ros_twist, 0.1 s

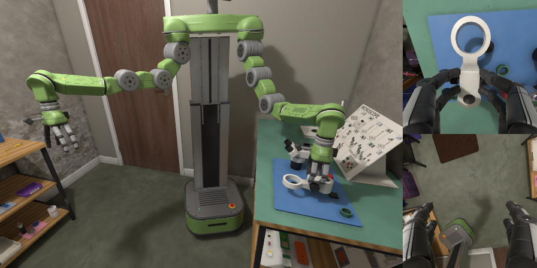R 432 -698 996, 15 2 -99, -58 -81 -11, 126, tips 18 -74 147, 18 74 147, -18 74 147, -18 -74 147. L 623 311 868, 2 0 -100, -88 47 -2, 31, tips 18 23 146, 18 -24 146, -18 -24 146, -18 23 146. Base. Camera 1175 -187 1348, -90 9 -42, 11 99 -3

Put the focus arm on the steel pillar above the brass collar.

right_twist: {linear: {x: -0.004, y: 0.002, z: 0.004}, angular: {x: 0.00, y: 0.00, z: 0.00}}
right_gripper: {position: 0.126}
right_thumb: {thumb_x: 0.000, thumb_y: 0.000, thumb_z: 0.000}
right_index: {index_x: 0.000, index_y: 0.000, index_z: 0.000}
right_middle: {middle_x: 0.000, middle_y: 0.000, middle_z: 0.000}
right_ring: {ring_x: 0.000, ring_y: 0.000, ring_z: 0.000}
left_twist: {linear: {x: -0.082, y: 0.210, z: 0.164}, angular: {x: 0.10, y: -0.16, z: -0.12}}
left_gripper: {position: 0.016}
left_thumb: {thumb_x: 0.000, thumb_y: 0.000, thumb_z: 0.000}
left_index: {index_x: 0.000, index_y: 0.000, index_z: 0.000}
left_middle: {middle_x: 0.000, middle_y: 0.000, middle_z: 0.000}
left_ring: {ring_x: 0.000, ring_y: 0.000, ring_z: 0.000}
cmd_vel: {linear: {x: 0.000, y: 0.000}, angular: {z: 0.00}}
